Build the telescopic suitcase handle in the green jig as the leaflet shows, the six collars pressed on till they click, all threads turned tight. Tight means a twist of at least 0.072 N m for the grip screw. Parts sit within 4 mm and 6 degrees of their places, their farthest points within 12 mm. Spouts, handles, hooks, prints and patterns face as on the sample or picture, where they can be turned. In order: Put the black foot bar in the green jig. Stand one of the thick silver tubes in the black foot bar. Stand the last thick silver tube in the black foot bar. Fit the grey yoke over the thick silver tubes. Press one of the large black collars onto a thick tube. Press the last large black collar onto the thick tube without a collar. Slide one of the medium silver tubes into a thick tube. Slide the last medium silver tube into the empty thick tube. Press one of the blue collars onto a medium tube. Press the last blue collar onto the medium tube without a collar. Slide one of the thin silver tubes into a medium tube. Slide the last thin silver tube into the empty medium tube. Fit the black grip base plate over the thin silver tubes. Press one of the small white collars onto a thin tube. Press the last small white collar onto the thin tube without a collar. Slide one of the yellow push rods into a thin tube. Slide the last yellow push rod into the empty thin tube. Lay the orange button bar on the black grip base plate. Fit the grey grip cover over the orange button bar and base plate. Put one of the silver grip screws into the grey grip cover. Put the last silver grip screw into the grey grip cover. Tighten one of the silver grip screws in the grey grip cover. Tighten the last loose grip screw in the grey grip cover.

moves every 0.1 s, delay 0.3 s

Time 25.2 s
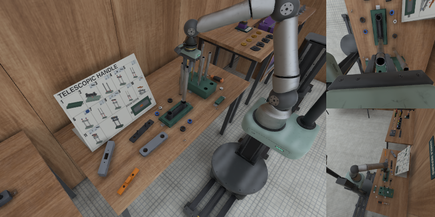C548 R537660468500600500428500569024e620572449

R500505500
hold
hold
hold
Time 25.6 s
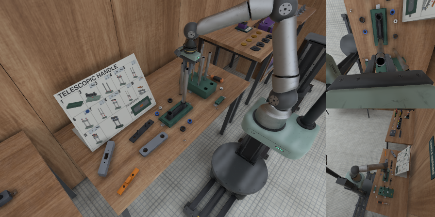C548 R537663467500600500428500569024e620573451

R500506500
R500511500
R500516500
R500518500
R500519500
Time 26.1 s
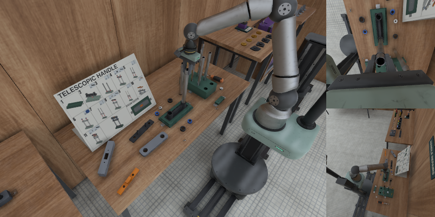C548 R537664467500600500428500569024e620573451

R500519500
R501518500
R501516500
R500512500
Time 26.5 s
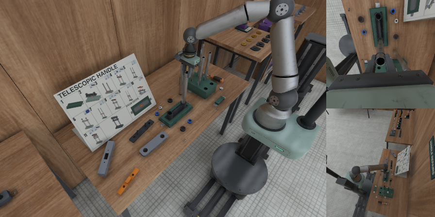C548 R537669467500600500428500569024e618574452

hold
hold
R501506500
R501501500
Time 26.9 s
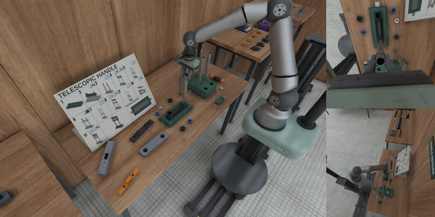C548 R536673467500600500428500569024e617575453

hold
hold
R500501500500500500510
R500501500500500500509
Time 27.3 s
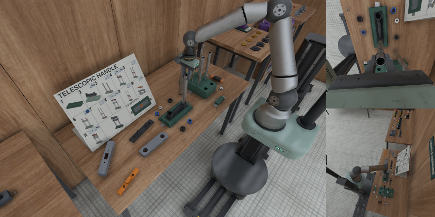C548 R537673467499600500428500569024e617575453

hold
hold
hold
hold
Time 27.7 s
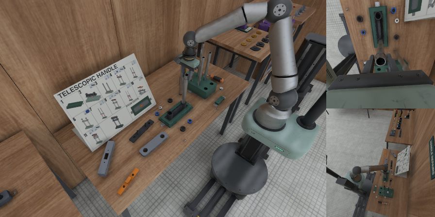C548 R537673467499600500428500569033e617575453

R500488500500500500513
R500477503
R500474516
R498479532e503505512
R498486545
R498492552
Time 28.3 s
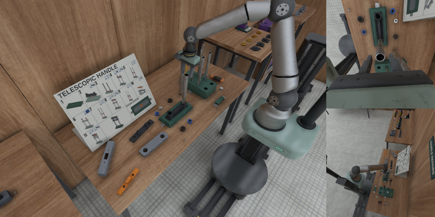C548 R537666469499600500428499569046e619574451

R498495553
R498498549
R498505535
R499511520
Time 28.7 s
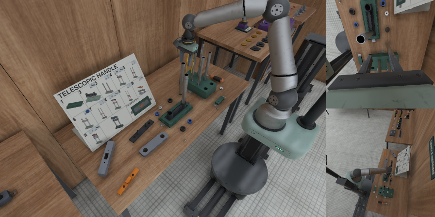C548 R536661489500600500428500569046e619577459

R500509508
hold
hold
hold
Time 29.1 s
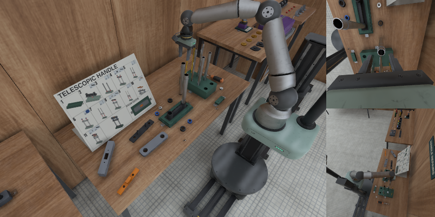C548 R535663502500600499428500569046e616583466

R500508500500500499500
R500516500
R499519500
R500518500
R500517500e500505507
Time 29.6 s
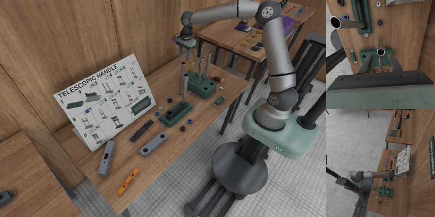C548 R535664502500600500428500569046e615584467

R500516500
R500514500
R500512499
R500507500
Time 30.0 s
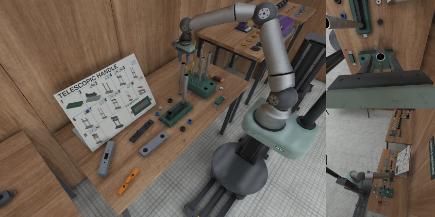C548 R535673502500600500428501569046e614587470

hold
hold
hold
R500500500500500500460
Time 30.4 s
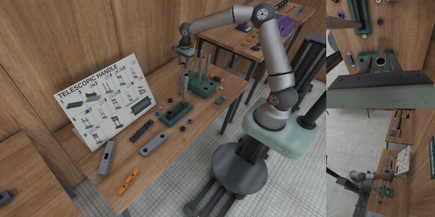C548 R535678502500600500428500569046e614588471

R500500500500500500460
R500500500500500500460
R500500500500500500490
R500500500500500500490
R500500500500500500490
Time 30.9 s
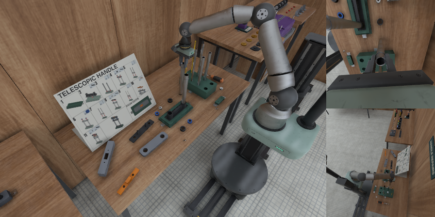C548 R535678502500600500428500569024e614588471

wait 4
R500490500
R499481497
R494478484
R489480470
R486483460
R485484457
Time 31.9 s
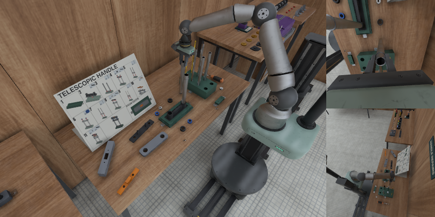C548 R535674502500600500428500569024e614586470

R484486456e494493484
R484487457e493495486
R484487457e492495485
R483488455e491495484
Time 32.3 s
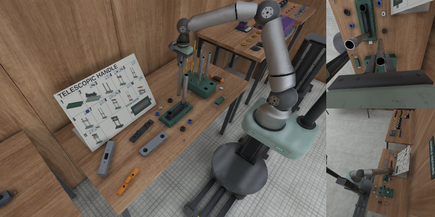C548 R529666486500600500428500569024e612581461

R483490455e489496485
R484490456e489498486
R485491457e489499487
R486493461e488501488
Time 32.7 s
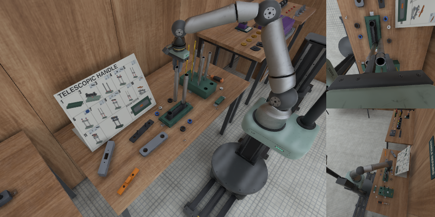C548 R522660467500600500428500569024e609579455

R490502473e490502493
R495510486e493503498
R498508495e497502500
Re499500500
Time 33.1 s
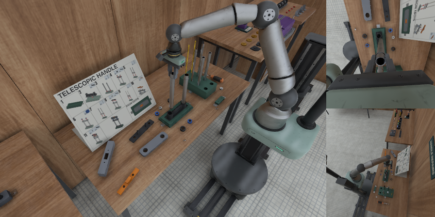C548 R516656448500600500428500569024e604578449

hold
hold
hold
hold
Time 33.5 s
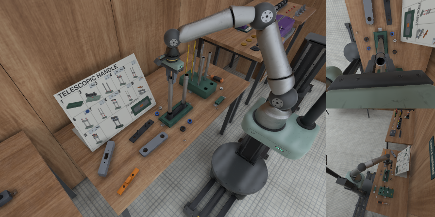C548 R514659444500600500428500569024e602579448

R500504500
R500507500
R500507500
R500506500
R500506500
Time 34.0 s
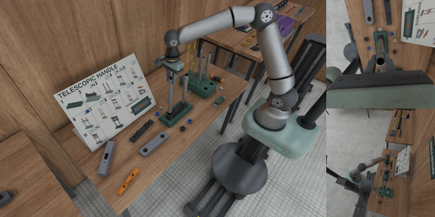C548 R514660444500600500428500569024e602579448

R500505500
R500503500
hold
hold
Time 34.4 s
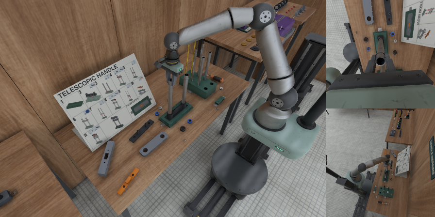C548 R514663444500600500428500569024e601580449

R500506500
R501512500
R500517500
R500517501
R500518501
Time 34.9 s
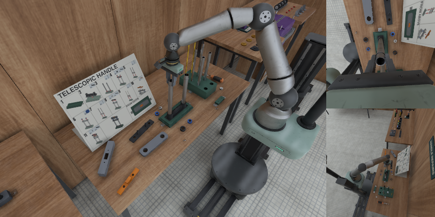C548 R514665444500600500428500569024e601580449

R501518500
R500517500
R500516500
R500512500
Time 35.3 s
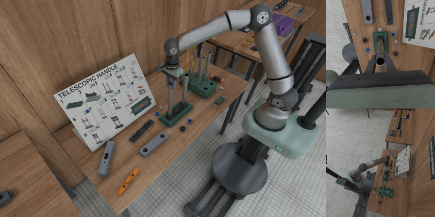C548 R514670444500600500428500569024e599581450

hold
hold
R501506501
R501501501e501502503
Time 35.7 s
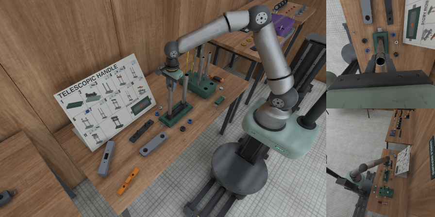C548 R514673444500600500428500569024e598582450

Re500502503
R500500500
hold
hold
R501501500500500500510
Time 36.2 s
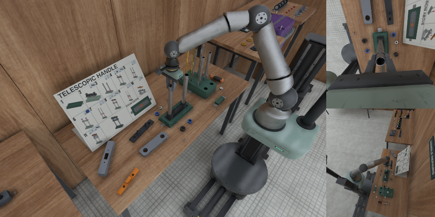C548 R514673444500600500428500569024e599582451

R500501500500500500509
hold
R500500500
hold
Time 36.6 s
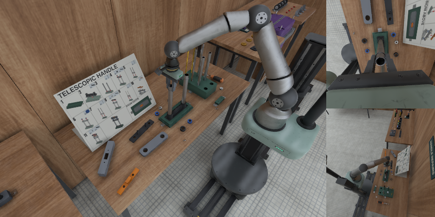C548 R514673444500600500428500569033e599582451

hold
hold
R500490500501500500537
R499482499
R496486491
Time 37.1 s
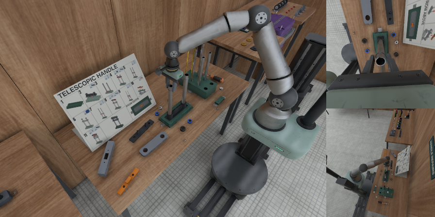C548 R514673444500600500428500569033e599582451

R491499483
R487516475499501499500
R485530471
R484536469e473517497
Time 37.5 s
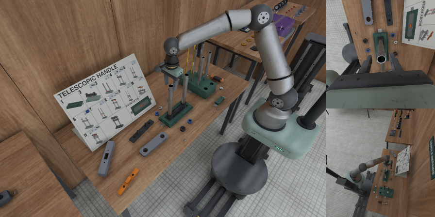C548 R512668440500600501428500569070e598581448

R484535468e473518495
R484535469500501501500e473519492
R484536469
R485536469
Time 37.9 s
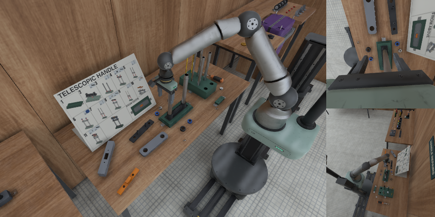C548 R506682427501600500428501570070e586589446

R485536469
R484535468
R484535469
R485534471500501500500
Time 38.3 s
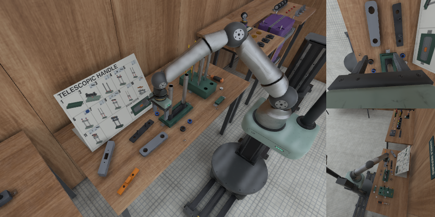C548 R500696415500600500429500570070e577595442

R487532474e479526485
R491528483e485521491
R496521491e491514495
R499511497e496506498
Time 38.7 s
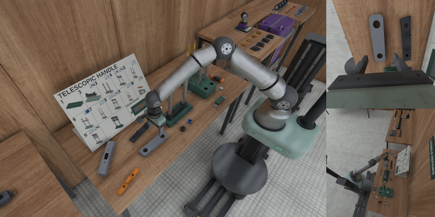C548 R493711402501600500430501571070e566607434

Re499502500
hold
hold
hold
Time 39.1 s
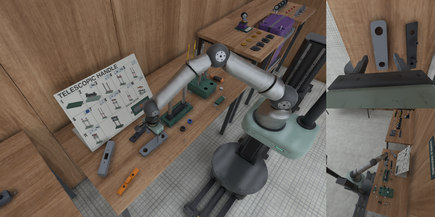C548 R491719398500600500430500571070e561614431

R500508500
R500517500
R500524500
R500525500
R500523500
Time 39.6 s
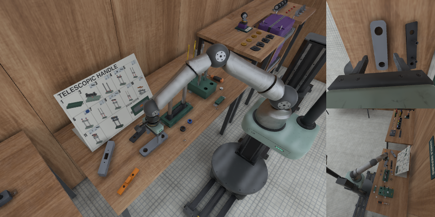C548 R491720398500600500430500571070e561614431

R500520500
R500517500
R500514500
R500508500
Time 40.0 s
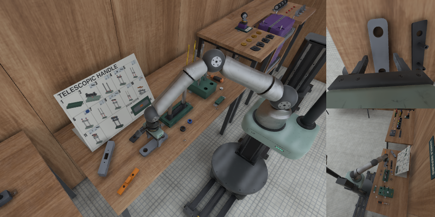C548 R491731398500600500430500571070e557621430

hold
hold
R500499500500500500460
R500500500500500500460
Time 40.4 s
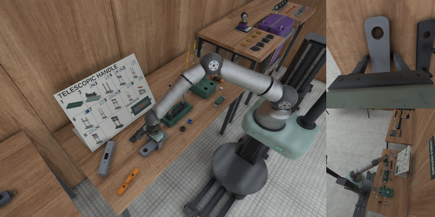C548 R491736398500600500430500571070e556624430

R500500500500500500460
R500500500500500500490
R500500500500500500490
R500500500500500500490
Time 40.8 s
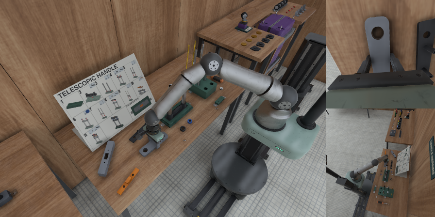C548 R491736398500600500430500571049e556623430

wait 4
R501489500
R503476502e508484506
R510465509e515473512
R518459516e522464515
R523456519e527460517
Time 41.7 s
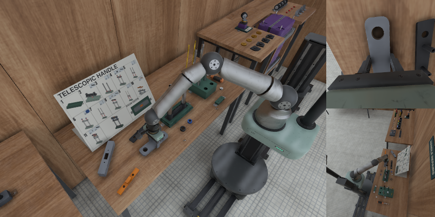C548 R492733398500600500430500571049e557622430

R525456520e530461516
R525456521e532463514
R525456521500499500500e534465513
R525456521e536467511
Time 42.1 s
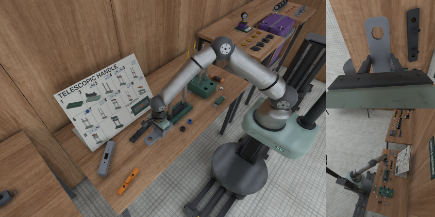C548 R501713406500600500430500571049e569603438

R525456521e537469508
R525456520e537471505
R525456520e538472503
R525456521e539474500
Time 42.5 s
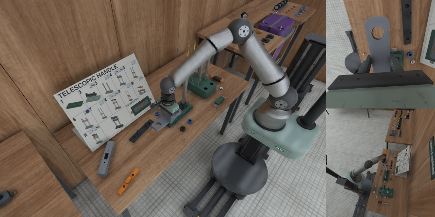C548 R511696414499600500429500570049e581592442

R525456521500499499500e539476496
R524456522e539479493
R521458525e536482492
R514466534e527488497
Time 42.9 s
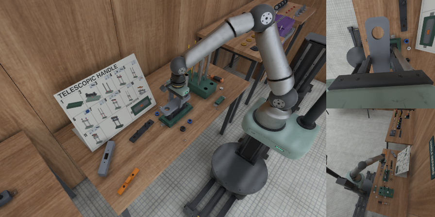C548 R522677424500600500429500570049e598579443

R505475543e515496506
R496486549e503504515
R490496547e494510520
R490505536501499500500e492510518
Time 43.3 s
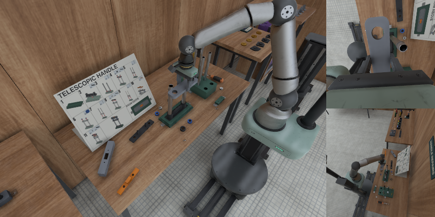C548 R529660437500600500428500570049e614571441

R494509522
R498506510
R499502503
hold
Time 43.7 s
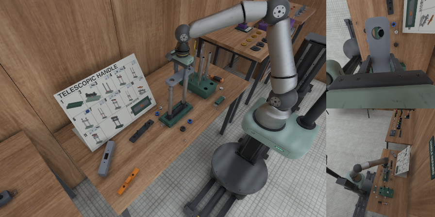C548 R526659454500600500428500569049e613574448

hold
hold
R500502499502500502500
R501503499505500505500
R502504499508500508500
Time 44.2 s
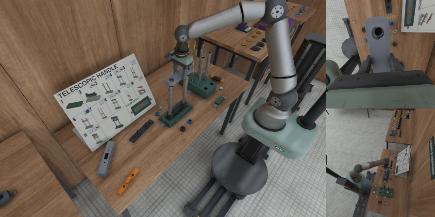C548 R526660456500600500428500569049e612575449

R501505499510500511500
R501506499510500511500
R502506499510500510500
R501505499508500509500
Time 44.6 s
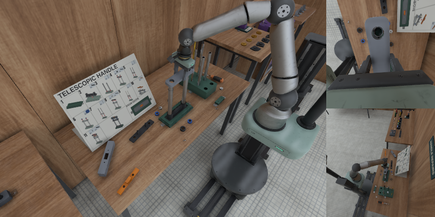C548 R526662455489599511429484568049e617571443

R501503499506500506500
R500505500503500503500
R500507500
R499505501
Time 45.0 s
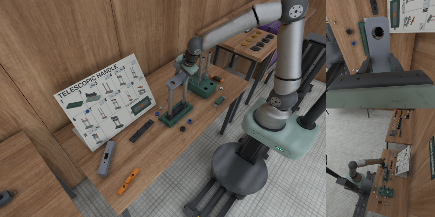C548 R527664455476594523432467565049e621567435

R497501502
R497500503
R498500503500500499500
R498500501496500495500
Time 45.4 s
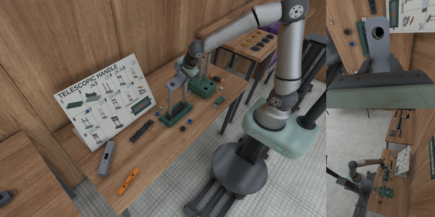C548 R526666455475594524432466565049e620568436

R499501500491500491500
R500503501489500490500
R500503500489500489500e486514527
R500503500489500489500
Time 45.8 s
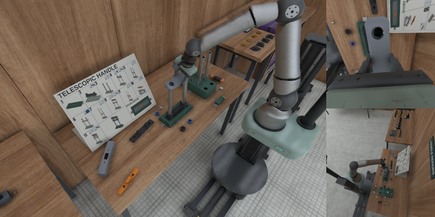C548 R525667456482597518430475567049e617570441

R500503501490500490500
R500502500494500494500
R500501499
R501500498
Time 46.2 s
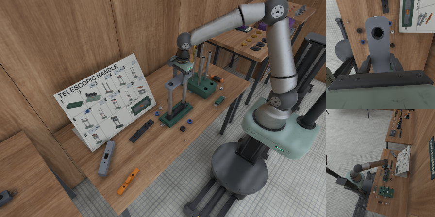C548 R525668456498600501428498569049e611576451

hold
hold
R500501500
R500503500
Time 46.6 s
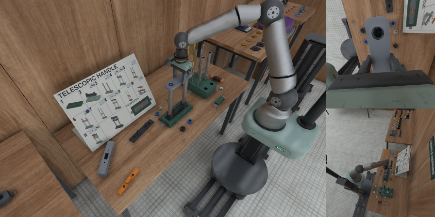C548 R525668456500600500428500569049e610577452

R500504500
R501505500
R501506500
R500506500
R500505500
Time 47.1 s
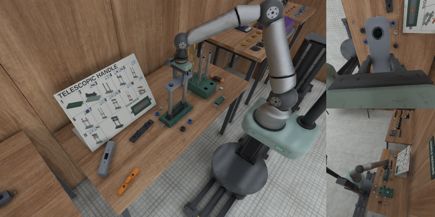C548 R525669456500600500428500569049e609577452

R500505500
R500505500
R500505500
R500500500
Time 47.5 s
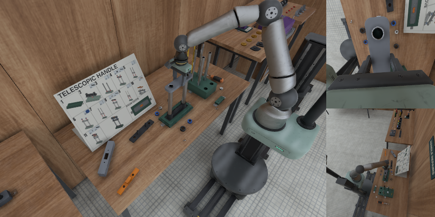C548 R526672456500600500428500569049e609578452

hold
hold
hold
hold
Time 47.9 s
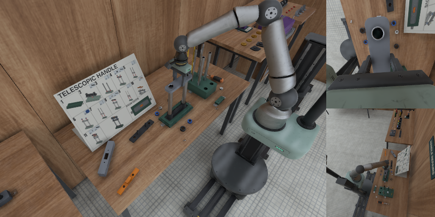C548 R526672456500600500428500569049e609578452

hold
R500500500500500500510
R500500500500500500509
hold
hold
